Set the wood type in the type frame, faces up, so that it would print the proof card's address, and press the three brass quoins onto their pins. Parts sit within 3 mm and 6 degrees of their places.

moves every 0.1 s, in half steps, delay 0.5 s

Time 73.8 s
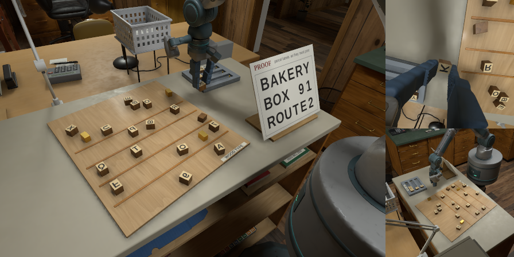C541 R508610441500600508408503461026e555484378

R521502624500586516500
R519504618500582516500
R517506608500574514500
R513510582500558510500
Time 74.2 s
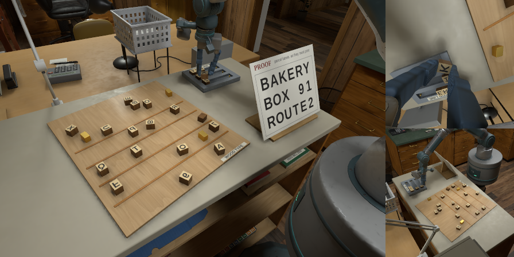C541 R513610465496599509402494521026e559495390

R507518552500538506500
R504518524502520504500
R500510506
hold
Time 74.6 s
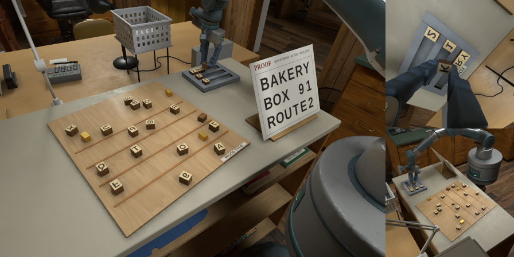C541 R517612490492599511430487571026e562511402

hold
hold
hold
hold
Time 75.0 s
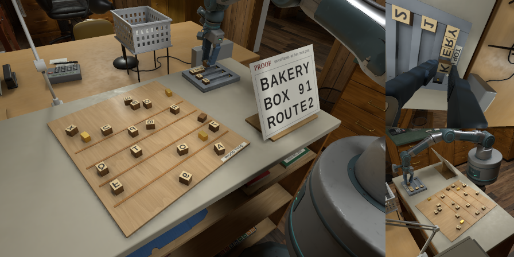C541 R518615498491599513445484582026e563521406

hold
R498496494
hold
hold
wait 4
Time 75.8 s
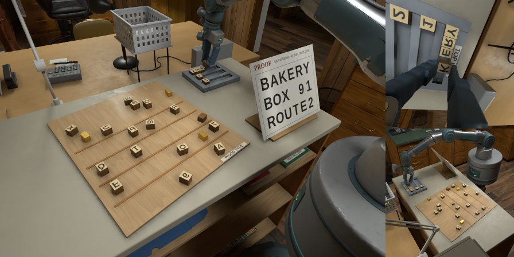C541 R518615497491599513445484582026e562520406

R500506494502500502500
R500514494
R502520496
R500518498
R500518496502500500500
R498516494
R496510494
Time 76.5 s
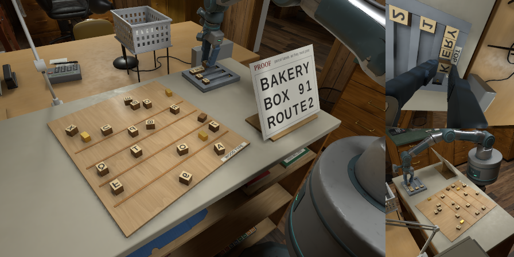C541 R518617497490599514445483582026e562520406

R494502494
hold
hold
hold
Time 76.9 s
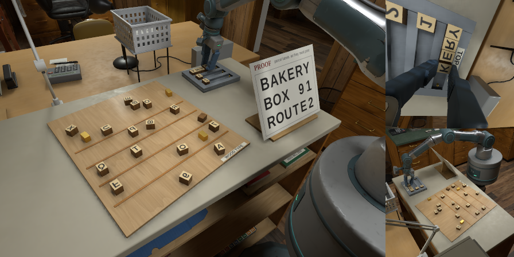C541 R518621497490599514445483582026e562522407

R500496496500500500510
R500496496500500500507
hold
hold
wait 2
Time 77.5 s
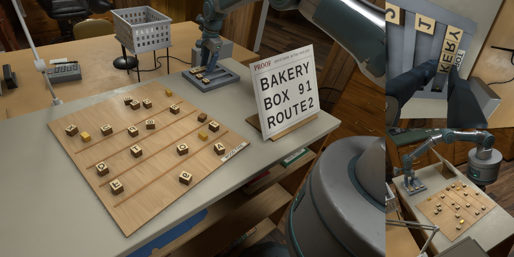C541 R517622497491599514445483582026e562522406

R500486498
R500464498
R492450480
R481456450
R465470416
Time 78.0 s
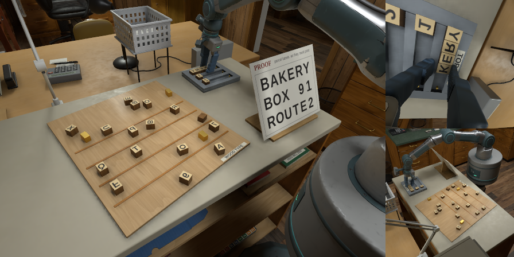C541 R517622496491599514445483582033e561522406

R457478394500502498500
R457482380
R463486374500502498500
R469488372498504500500
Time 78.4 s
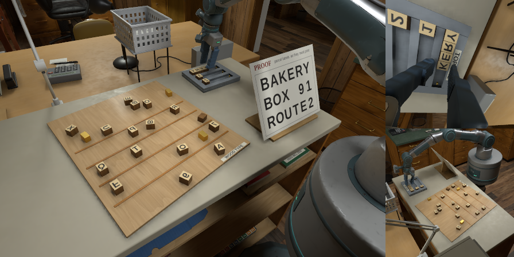C541 R515615493490598514445483582033e561515403

R475492370498504498500
R483494370498504498500
R489496368
R499496368498504498500
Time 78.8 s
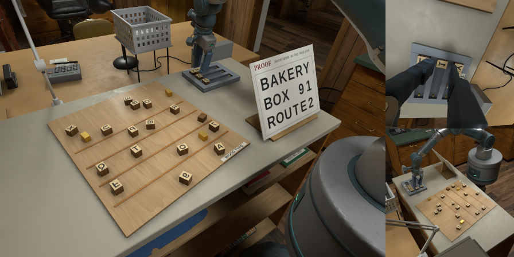C541 R507612471491598515446482582033e557497391

R505498368498504498500
R513500370498504498500
R521500372498504498500
R531502372498504498500
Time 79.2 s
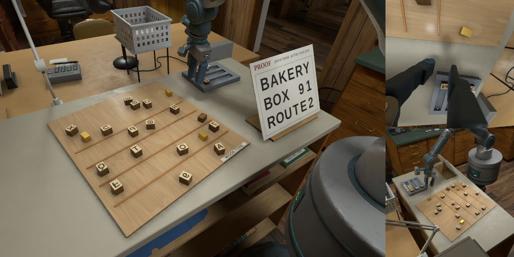C541 R502611445492598516448483584033e554484378

R537504374498504498500
R545508377498504498500
R551510381498504500500
R555510389498504500500
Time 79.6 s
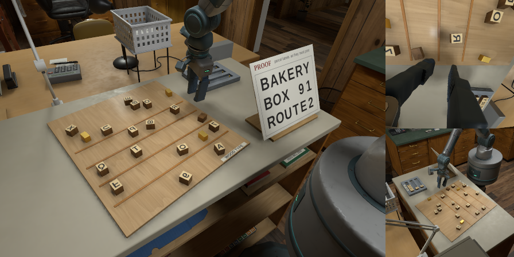C541 R504611418494599516450483585033e554475365

R553510401
R545512420498502498500
R537514440
R524510464
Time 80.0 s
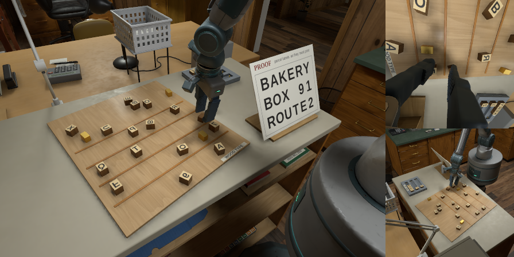C541 R512612393495599516453483586033e557467353

R514504482
hold
hold
R502500500
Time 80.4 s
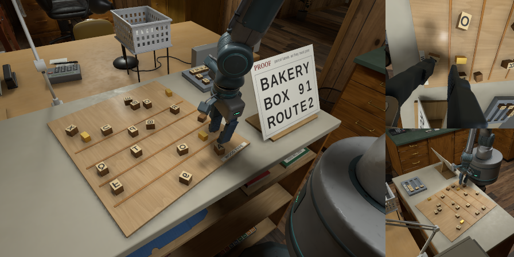C541 R521615377495599516454484587033e558464346

hold
hold
hold
hold
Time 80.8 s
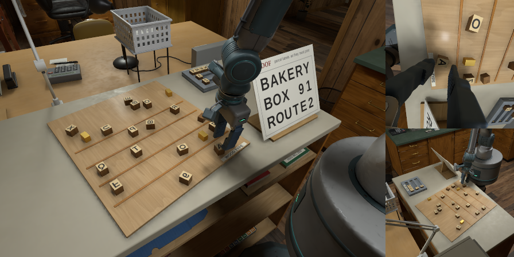C541 R522615374495599515454484587033e558464345

R502498500
R502498502
R504500502
hold
R502498500
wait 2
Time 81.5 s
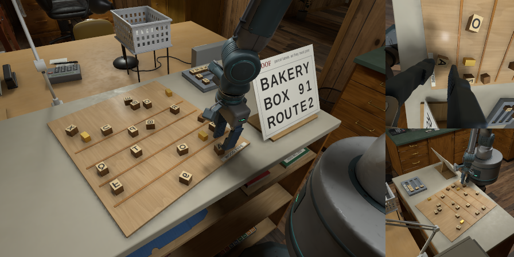C541 R522616375496599515454484587033e558464345

hold
hold
hold
R500510498
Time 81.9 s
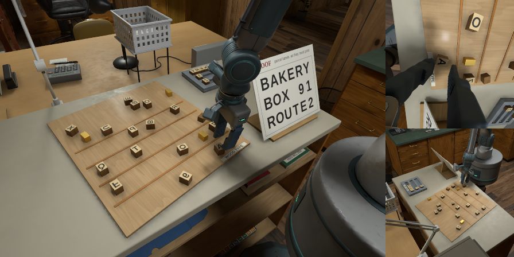C541 R522616375496599515454484587033e558464346

R500520498500498500500
R500526498
R502524496
R504518494
R504512494
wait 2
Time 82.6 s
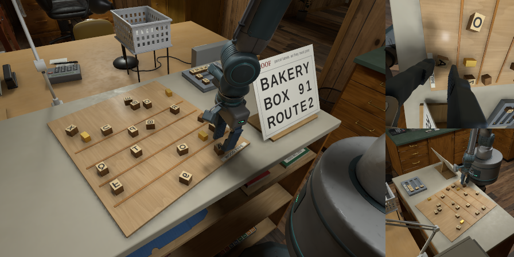C541 R522619375496599515453485587033e555466347

hold
R502498500500500500485
hold
hold
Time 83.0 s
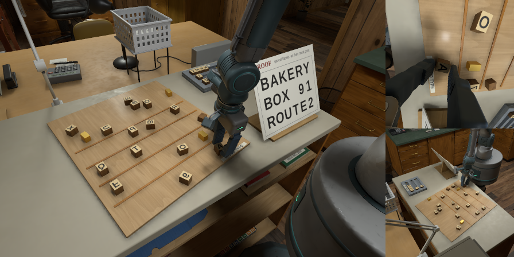C541 R522622374496599515453485587033e552468348

hold
R502494500
R502474498
R500452504
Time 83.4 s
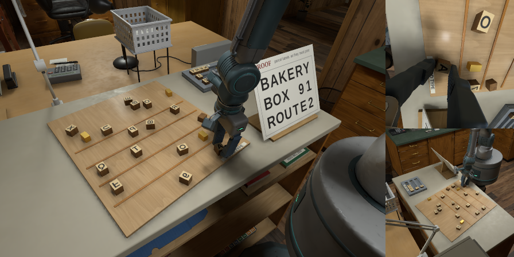C541 R522622374496599515453485587027e552468348

R488450530
R471462562
R455476595
R449482615500498500500
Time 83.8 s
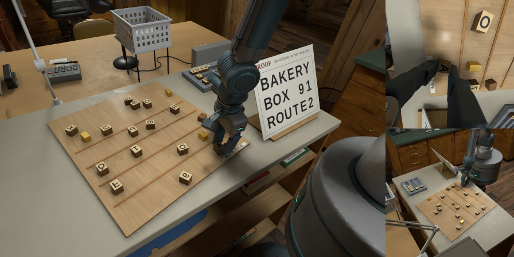C541 R522621374496599515453485587026e554467347

R453484625
R459486628504496502500
R467488630504496500500
R473490632502496500500
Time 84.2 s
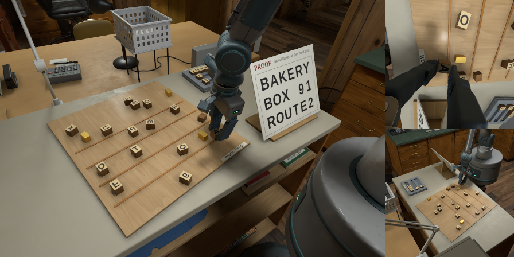C541 R517613385496599515453485587026e558465349

R478492634502496500500
R486494636
R496496636504496502500
R504496636
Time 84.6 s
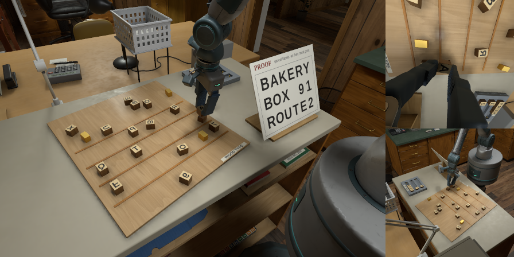C541 R508611411495599514451485586026e556472361

R512498634502496500500
R518498634502496500500
R527500632504496500500
R535500630504496500500
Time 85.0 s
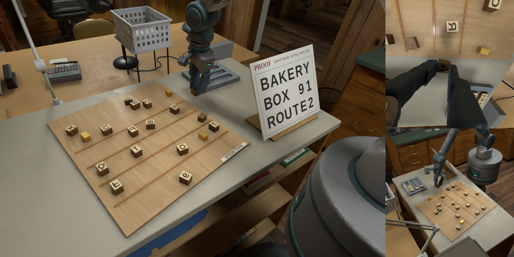C541 R505610438495599514449485585026e555481375

R543502628
R547504625502498500500
R547508611502498502500
R545510595
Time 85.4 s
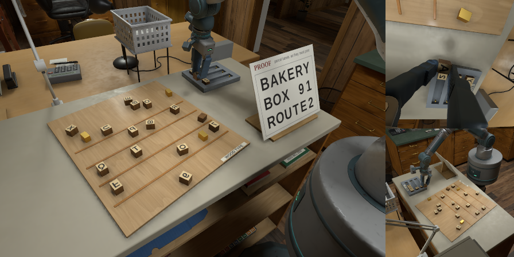C541 R509610466495599514447485583026e557494389

R533516564
R520520534
R506514510
hold
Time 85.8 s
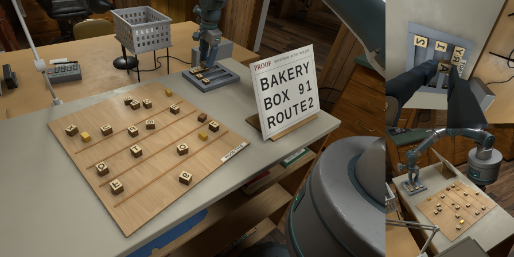C541 R518611491494599514445486582026e562511402

R502496498
hold
hold
R500498496
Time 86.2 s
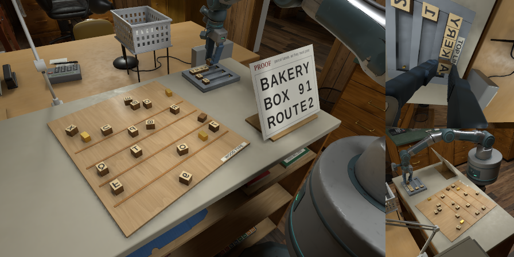C541 R523615500494599514445485582026e564522407

hold
hold
hold
R500496496
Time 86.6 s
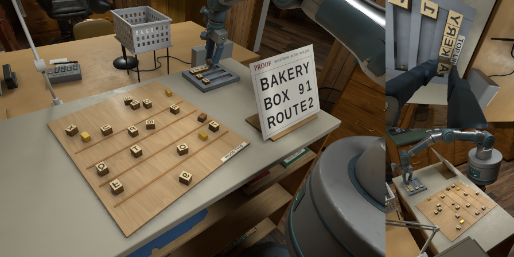C541 R523615501494599515445484582026e564522407

hold
R498494494
hold
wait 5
R502506494502500500500
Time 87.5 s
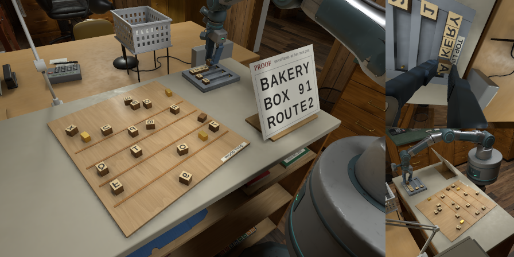C541 R522615500494599515445484582026e564521407

R502516494504500502500
R502520494
R500518496
R498518496
R498518496
R496510496
R496502494
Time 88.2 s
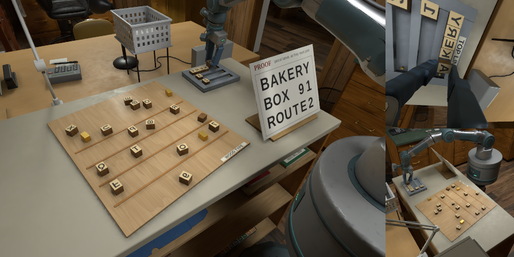C541 R523618500493598516445483582026e564521407

hold
hold
hold
R498496496500500500510
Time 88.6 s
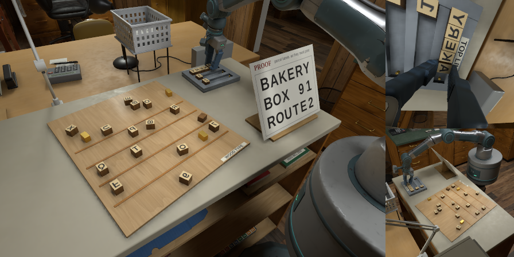C541 R522622500493598516445483582026e563523408

R500496496500500500507
hold
hold
hold
hold
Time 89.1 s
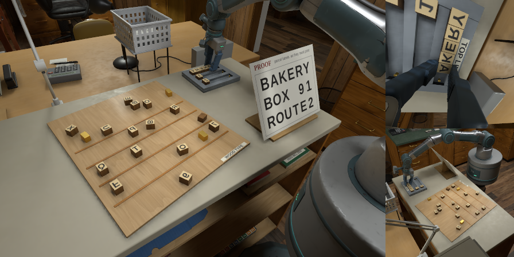C541 R522622500493598516445483582026e563523407

R500484498
R500464498
R490452480500494500500
R477458448498488498500
R459472414494480494500
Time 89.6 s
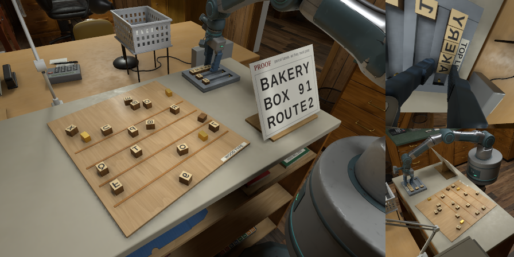C541 R522622500493598516445483582033e563523407

R445480391492472492500
R439486381490468492500
R439488375490466494500
R441492375490466494500
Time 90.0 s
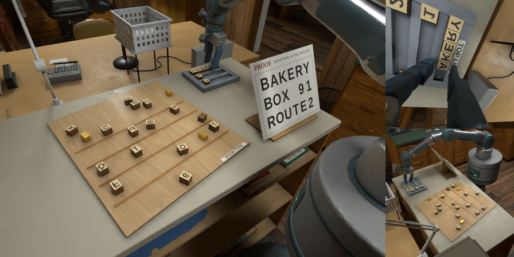C541 R520615496493599515442483580033e563516405

R439494375490466496500
R437496375488464496500
R437496375488464496500
R439498377488462496500
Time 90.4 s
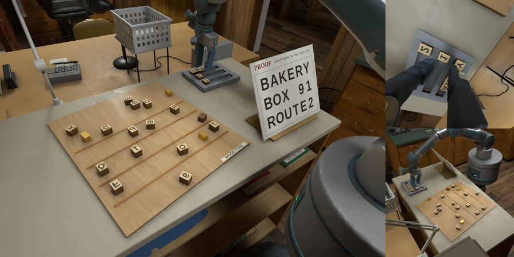C541 R508612474495599509426491567033e556504395

R439500377488462498500
R439502377488462498500
R439502377488462500500
R439504377488462500500
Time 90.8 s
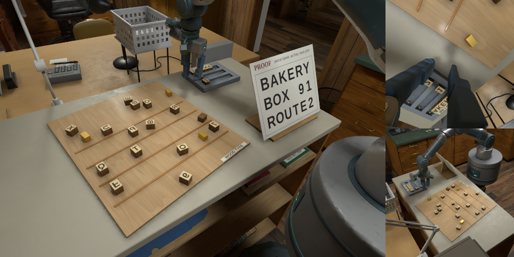C541 R495612449497600501412497547033e549496385

R439506379488462502500
R443510385488462502500
R449512395488466502500
R459510416490472502500
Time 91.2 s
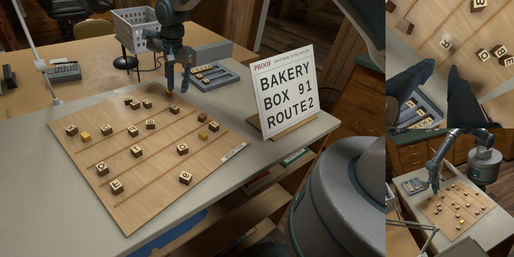C541 R482613425500600494402501522033e541494375

R469510436492480502500
R482508462494488502500
R494504482
hold
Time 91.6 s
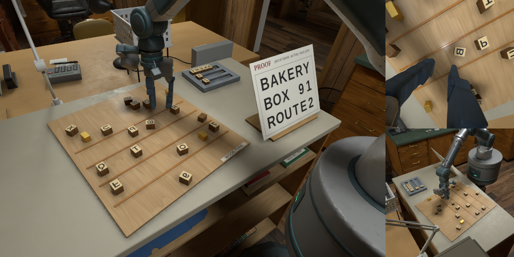C541 R470615402502599487400501496033e534495366

hold
hold
R502496500
hold
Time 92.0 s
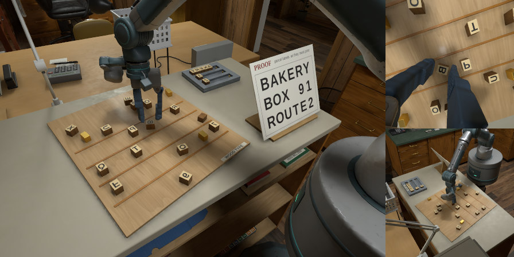C541 R465617393503599483401501485033e530497363

hold
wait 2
R504498504
hold
hold
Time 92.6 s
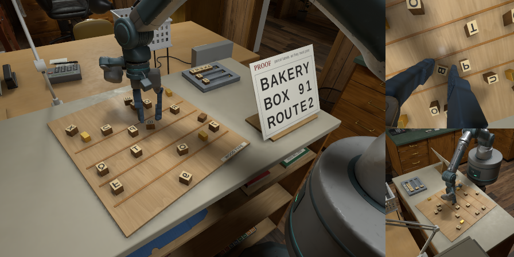C541 R465617393503598483401500486033e530496363

R504498500
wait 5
R500508498
R500518498
R502526498
R504524500
R506516500
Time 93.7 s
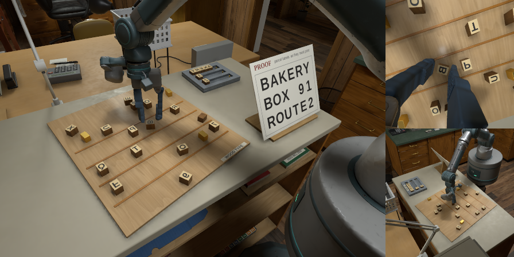C541 R466617393503598483401500486033e530497363

R506510500
hold
hold
hold
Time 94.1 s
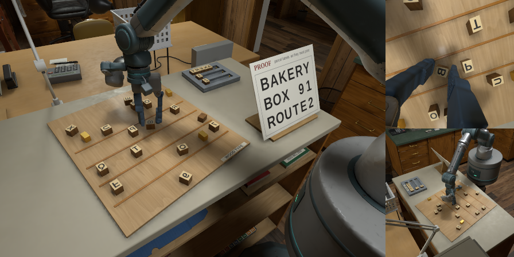C541 R466622393503598483401500486033e529499364

R502498500500500500485
hold
hold
hold
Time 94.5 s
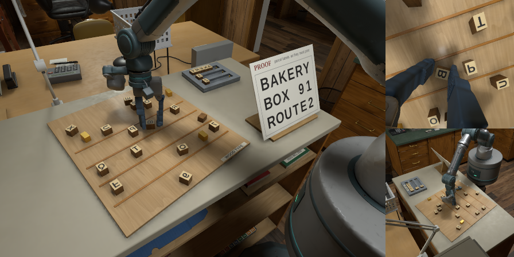C541 R466623393503598483401500486033e529500364

R504492500
R504472500
R506450506500498502500
R522446530502484502500
R541458562504468504500
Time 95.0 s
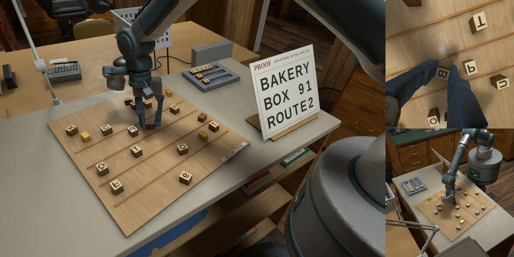C541 R466624393503598483401500486027e529500364

R561474593504452504500
R573480611506442504500
R577486619506438504500
R577488621508438502500
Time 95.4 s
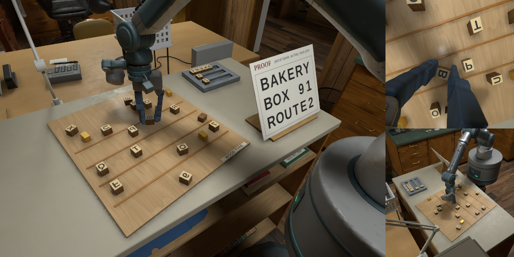C541 R467616395503599484402500482026e532496364

R577492621506436502500
R575492619506434500500
R575494619506434500500
R575494621506434498500
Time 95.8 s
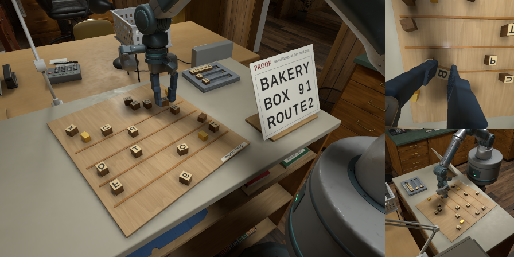C541 R481612416505599488415497447026e539494372

R577498621506434498500
R577498619504434496500
R575500619504432496500
R575500619504432494500
